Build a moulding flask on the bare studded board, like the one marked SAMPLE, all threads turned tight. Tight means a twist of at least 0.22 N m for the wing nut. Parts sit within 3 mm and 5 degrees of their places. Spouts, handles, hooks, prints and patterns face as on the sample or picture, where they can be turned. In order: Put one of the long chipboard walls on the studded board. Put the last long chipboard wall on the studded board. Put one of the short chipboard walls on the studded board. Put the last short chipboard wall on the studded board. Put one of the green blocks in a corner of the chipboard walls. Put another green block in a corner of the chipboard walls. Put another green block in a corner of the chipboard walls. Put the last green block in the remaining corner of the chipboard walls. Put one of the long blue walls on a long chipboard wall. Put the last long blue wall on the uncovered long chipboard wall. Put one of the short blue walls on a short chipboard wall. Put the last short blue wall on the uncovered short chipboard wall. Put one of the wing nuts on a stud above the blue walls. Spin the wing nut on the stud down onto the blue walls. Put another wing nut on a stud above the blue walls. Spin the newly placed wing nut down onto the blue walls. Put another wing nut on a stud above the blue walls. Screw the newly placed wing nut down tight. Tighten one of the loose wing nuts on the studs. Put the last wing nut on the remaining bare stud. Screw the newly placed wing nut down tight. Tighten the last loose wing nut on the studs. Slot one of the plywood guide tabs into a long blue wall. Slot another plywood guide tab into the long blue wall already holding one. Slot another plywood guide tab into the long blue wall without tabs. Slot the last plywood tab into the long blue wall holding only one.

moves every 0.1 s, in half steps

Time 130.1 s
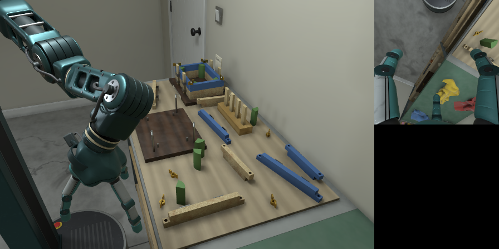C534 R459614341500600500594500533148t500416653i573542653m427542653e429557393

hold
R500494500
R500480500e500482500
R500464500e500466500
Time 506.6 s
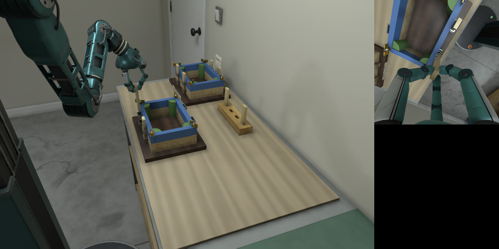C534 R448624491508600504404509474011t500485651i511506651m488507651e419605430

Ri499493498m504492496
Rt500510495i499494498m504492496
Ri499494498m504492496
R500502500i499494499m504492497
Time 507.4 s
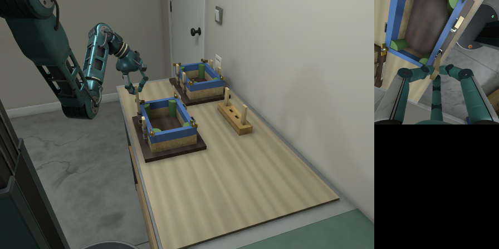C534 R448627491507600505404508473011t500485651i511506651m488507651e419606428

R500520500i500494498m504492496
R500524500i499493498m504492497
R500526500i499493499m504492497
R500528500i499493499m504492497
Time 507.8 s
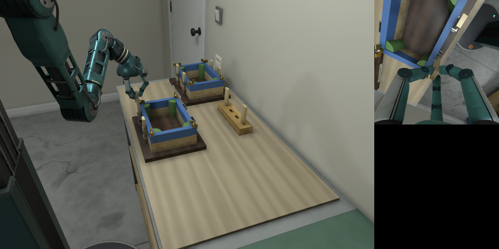C534 R448631491507600505404509473011t500485651i511506651m488507651e418606426

R500524500i499493498m504492496
R500518500i499493498m504492496
R500512500i499493498m504492497
Ri499493498m504492497
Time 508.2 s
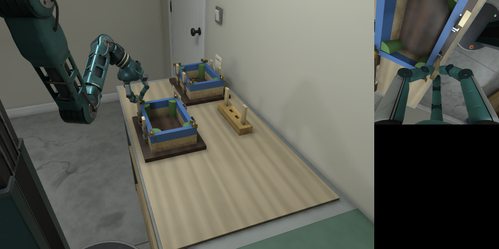C534 R448636491507600505404509473011t500485651i511506651m488507651e418607424

Ri499493498m504492497
Ri500493498m504492496
Ri500493498m504492496
R500502500i499493498m504492496
R500504500500502500500i499493498m504492497
R501508499i499493498m504492497
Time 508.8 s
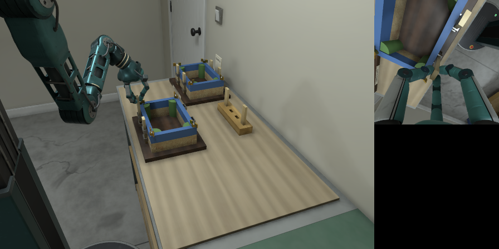C534 R448637491508600505404509474011t500485651i511506651m488507651e418607424

R501512499i499493498m504492497
R500518500i499493499m504492497
R500522500i499493498m504492496
R499524499i499493498m504492496
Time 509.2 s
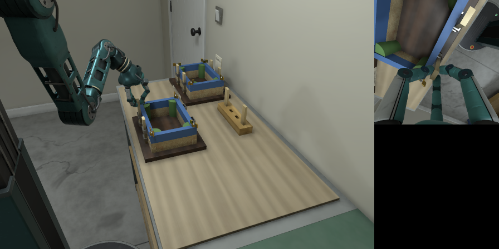C534 R448641491507600505404508474011t500485651i511506651m488507651e418607422

R500524500i499493498m504492497
R500522500i500493498m504492497
R500516500i499493498m504492497
R500510500t500506497i500496499m502495498
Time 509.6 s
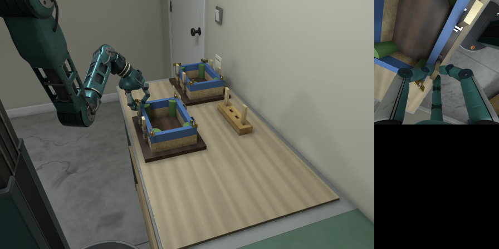C534 R448645491508600505404509474011t500485651i511506651m488507651e418608421

Rt500501500i500499500m500499500
Rt500499500i501500500m499500500
Rt500499500i502501500m499501500
Rt500499499i502501500m498501500
Rt500498499i503502500m497502500
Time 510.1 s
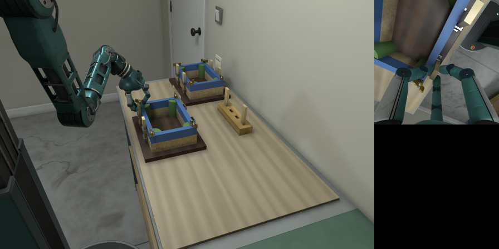C534 R448645491508600505404509474016t500482651i513507651m486508651e418608421

Rt500496500i504502500m496502500
Ri504502500
Rt500497501i505503501m497502501
Rt500498501m497502501
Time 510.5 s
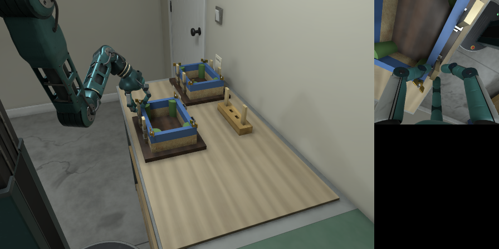C534 R448645491508600505404509474025t500478652i518510651m482510651e418608421

Ri503502501
Ri502501501m498501501
Rt500499500
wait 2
R500482500
R503464500t500499500i501501500m499501500
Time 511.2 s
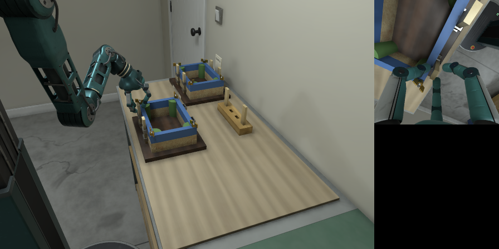C534 R448644491507600505404509474030t500477652i520512652m480512652e418608421

R511458500
R525460499500500497500
R554466501500498497500
R581474501501498499500
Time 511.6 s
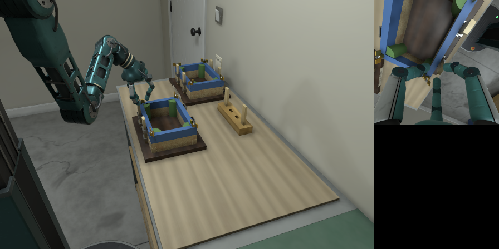C534 R452636491509599505404510474032t500476652i521512652m479512652e420607424

R596480499503498497500
R602486499
R605488499501500496500
R606490500503500494500
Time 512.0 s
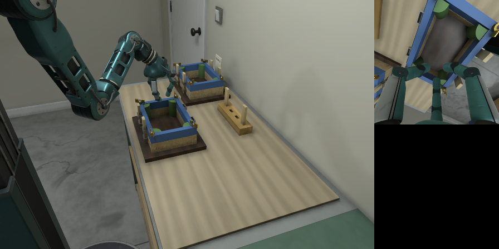C534 R476632490510599506404512473032t500476652i521512652m479512652e428605428

R606492500
R605492499503498497500
R605494499503498497500
R605496499501498496500
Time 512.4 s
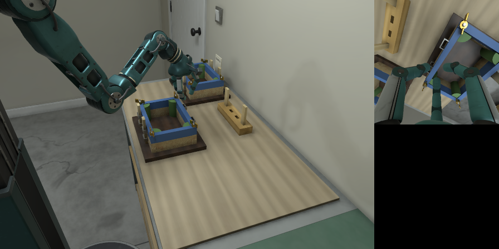C534 R500630490512599508405514472032t500476652i521512652m479512652e439601432

R605496499501498496500
R603496500504498496500
R603498500
R605498499501500496500
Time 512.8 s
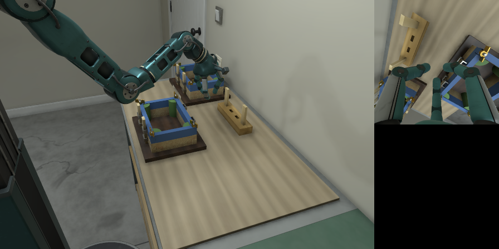C534 R523630490514599509406516471032t500476652i521512652m479512652e452594436

R606498500503500494500
R603500500503498494500
R595502500
R584504501503498497500
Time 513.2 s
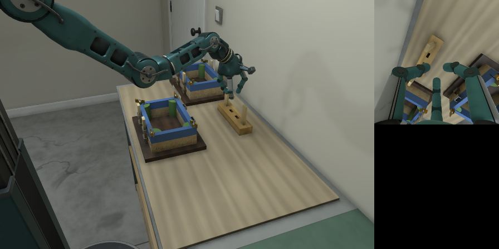C534 R546630489516598510406519470032t500476652i521512652m479512652e467582439

R564506502504498496500
R543506501
R520504502
R506502500
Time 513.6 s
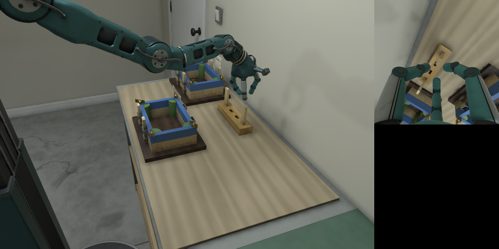C534 R556631489518598512407521470032t500476652i521512652m479512652e475572441

hold
hold
hold
R499510501e497516500
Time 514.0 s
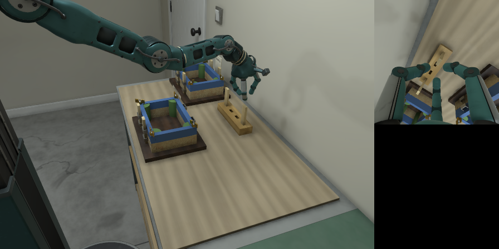C534 R556631489518598512407521470032t500476652i521512652m479512652e474572441

R499526501e497532500
R500538500e497540500
R501536501e500538500
R500526500e500528500
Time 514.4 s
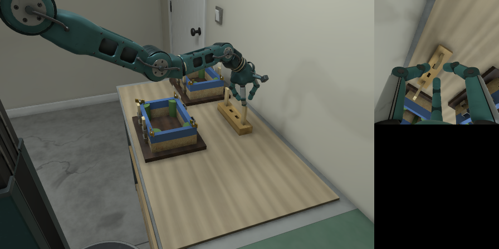C534 R556638489518598512407521470032t500476652i521512652m479512652e474580441

hold
R500500500
hold
hold
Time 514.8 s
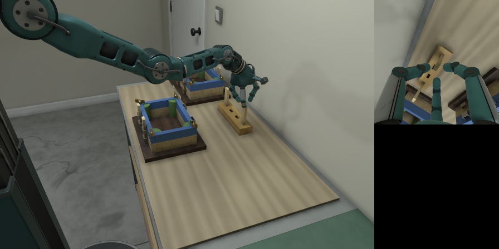C534 R556639489518598512407521470032t500476652i521512652m479512652e474581441

hold
R500508500500500497500
R500514500
R500520500
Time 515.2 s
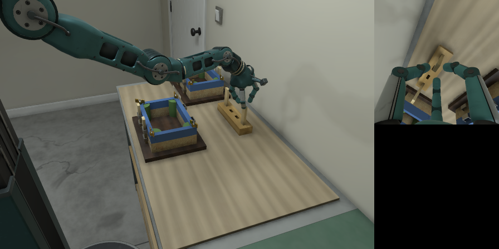C534 R556641489519597512407522470032t500476652i521512652m479512652e474582441

R500522500
R500526500
R500524500
R500520500
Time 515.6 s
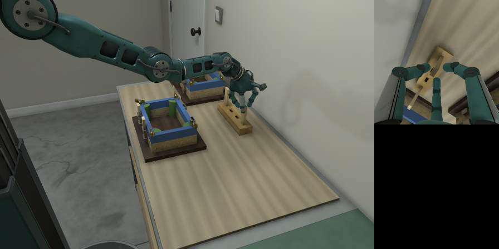C534 R556646489519597512407522470032t500476652i521512652m479512652e475580441

R500514500
hold
hold
hold
Rt500505500i496497500m505497500
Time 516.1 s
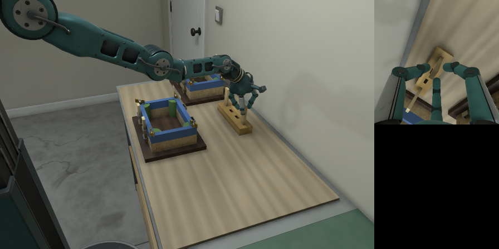C534 R556648489519597512407522470032t500476652i521512652m479512652e475579442

Rt500510500i491495500m510494500
Rt500511500i490494500m510494500
Rt500502500i497498499m503498499
Rt500504497i494496496m506496496
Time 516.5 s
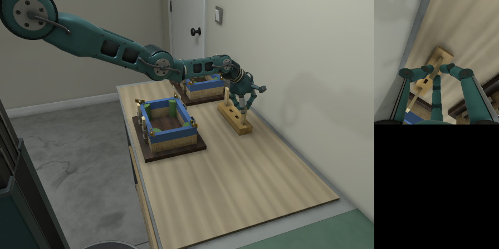C534 R556648489519597512407522470015t500484653i514508653m486508653e475579442

Rt500508495i490494493m510494493
R500498500t500510495
R500492500i492495496m508495496
R500486500m507495496
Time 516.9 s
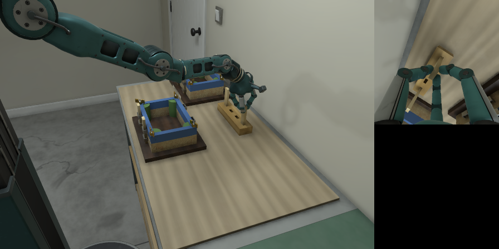C534 R556647489519597512407522470012t500484652i512507651m489507651e475580441

R500486500i493495496m507495496
R500490500i493495496m507495496
hold
Ri493494496m507495496
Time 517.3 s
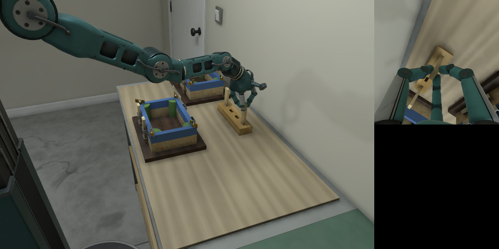C534 R556645489519597512407522470012t500484652i512507651m489507651e475581441

Ri493494496m507494496
Ri493494496m507494496
R500494500i493494496m506494496e500494500
R500482500i493494496m506494496e500482500
R500468500t500510495i494494496m506494496e500468500
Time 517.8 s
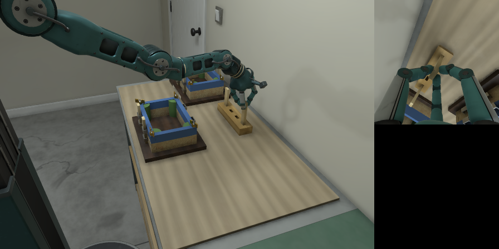C534 R556642489519597512407522470012t500484652i512507651m489507651e475579441

R500460500i494494496m506494496e500460500
R500466500i494493496m506494496e500464500
R499482499i494493497m506493497e500480500
Ri494493497m506493497
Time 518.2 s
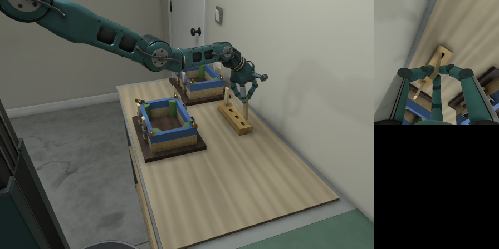C534 R556637489519597512407522470011t500484651i511506651m489506651e475572441

Ri494493496m505493496
Rt500508497i492495495m508495495
hold
R500498500
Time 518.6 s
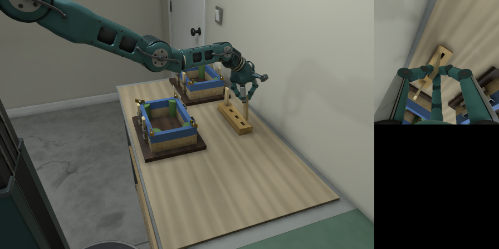C534 R556637489519597512407522470008t500483652i509505650m491505650e475572441

R490492502t500510496i495497497m506497497
R472484507499500501500
R450480513497500503500
R431476518499500504500
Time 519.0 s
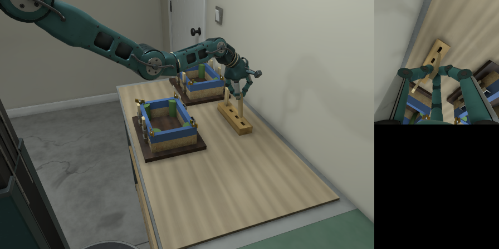C534 R548633491518598511407521470008t500483652i509505650m491505650e469578441

R419474520497500506500t500510495i496497498m504496497
R413474523497500506500i497496498m504496497
R410476523497500506500i497496498m504496497
R410478523497500506500i497496497m504496497
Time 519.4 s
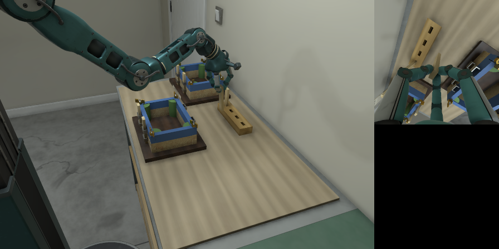C534 R529628496514598510406517469008t500483652i509505650m491505650e458587441

R410478523i497496498m503496497
R410478523497500506500t500511495i497496498m503496497
R409478525497500506500i497496498m503495498
R409480525497500506500i497496498m503495498
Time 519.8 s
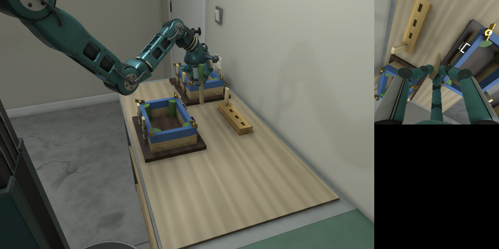C534 R511623501512599509406514469008t500483652i509505650m491505650e449592443

R416484520497500506500t500509496i494497496m506496496
R426488519497500506500
R445498515
R469512510499500504500
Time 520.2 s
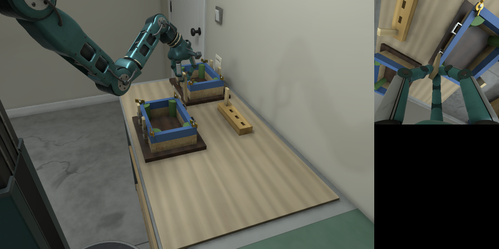C534 R494622505509599507405511469007t500483652i508505649m492505649e442593445

R489514503
R497508500
hold
hold
hold
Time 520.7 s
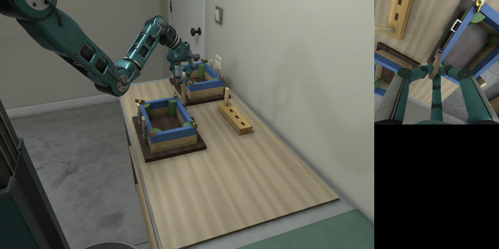C534 R494623506508599507405509469007t500483652i508505649m492505649e441594444

R500502500499500499500
R499506499
R497510500i496497497
R500514500
